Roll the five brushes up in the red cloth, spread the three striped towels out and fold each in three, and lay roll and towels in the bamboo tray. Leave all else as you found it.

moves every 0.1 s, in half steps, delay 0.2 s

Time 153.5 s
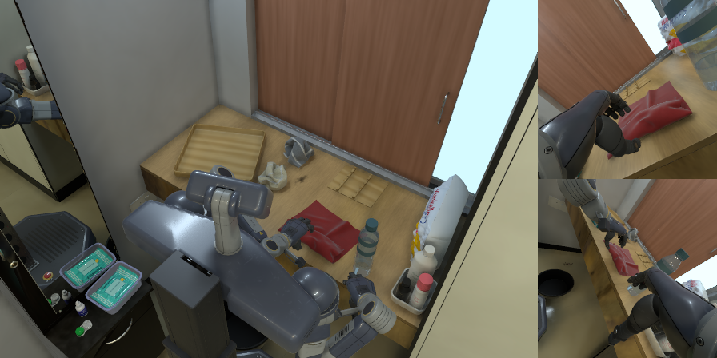C546 R556828434498598520489479597096t515488623i521606624m504606625r487607622l472604602e520841378 L525843504529588537447547429054t515488624i521419625m504418625r487418622l472417609e451795528

Lt529484499i501481498m500488502r500495501l500499500
Lt550460487i503459489m500463499r499478500l497491498
Lt549439469i505452481m500442487r497457491l494482494
Lt522430456i505459476m500448480r496452483l490468482
Lt492443460r497461478l491470479
Lt484468477i501490490r498479484l494480483
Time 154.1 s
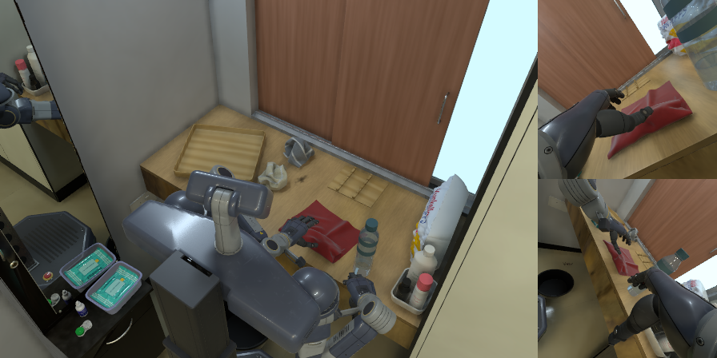C546 R556828434498598520489479597096t515488623i521606624m504606625r487607622l472604602e520841378 L525843504529588537447547429050t575430597i525367608m504363616r484378615l466398603e451795528

Lm500492492r499490491
Lt494496498i500498497r500496496l499498497
L497512497501500499500t496497499
L497534494503500497500l500499499
L498550491506500497500t499499500
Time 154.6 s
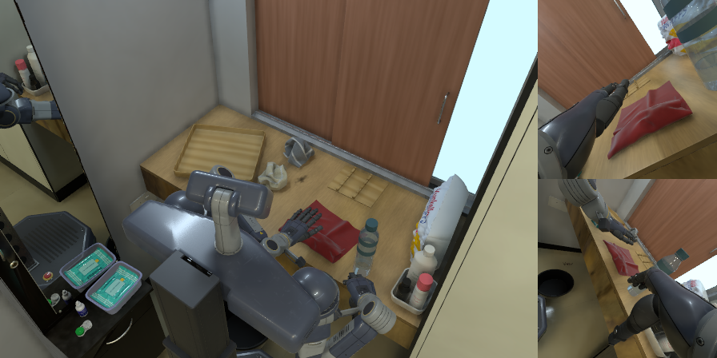C546 R556828434498598520489479597096t515488623i521606624m504606625r487607622l472604602e520841378 L525843504529588538447547429030t558397574i527357598m504348603r482355598l460378586e451795528

L499552490506500497500e513526485
L498552489504500496500e513524485
L496552490504500496500t498500500e512526484
L498552491t501500500e511526482
L498552491503500497500t500500501e509528481
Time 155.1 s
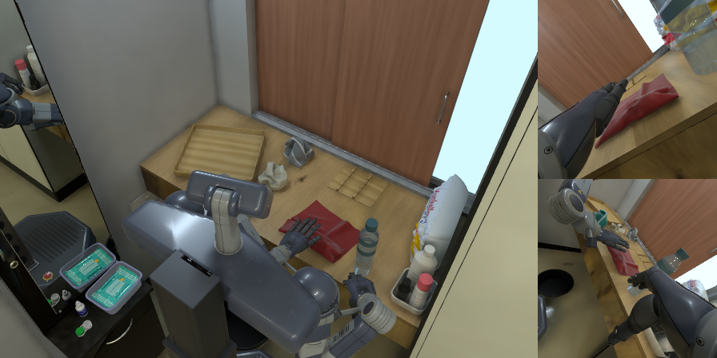C546 R556828434498598520489479597096t515488623i521606624m504606625r487607622l472604602e520841378 L525858502531585542449552432029t555396574i527357597m504347602r483355598l460377585e454803523

L499544493503500497500t501500500
L499528496
L499518499t498499500
L497514500
L497510500t499500500
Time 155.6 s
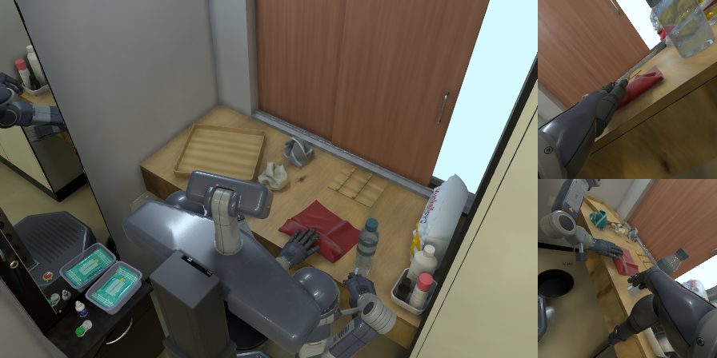C546 R556828434498598520489479597096t515488623i521606624m504606625r487607622l472604602e520841378 L525868501533584543450554433029t556396574i527357597m504347602r483355598l460377585e455808519

hold
L499500499t501501500
Lt501500500
hold
L499502499
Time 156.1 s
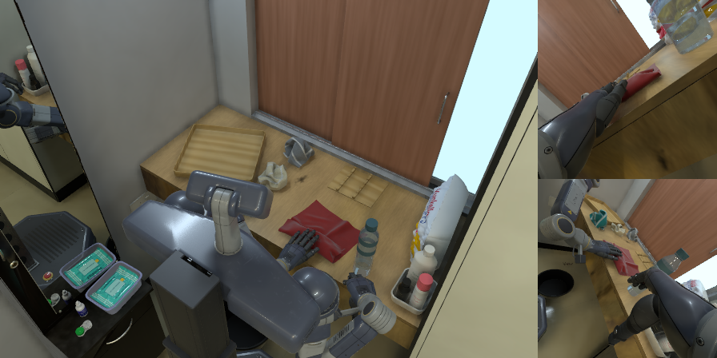C546 R556828434498598520489479597096t515488623i521606624m504606625r487607622l472604602e520841378 L525870501533584543450554433029t555396574i527357597m504347602r483355598l460377585e455809519

L500506500
L499506499t501500500
hold
hold
hold
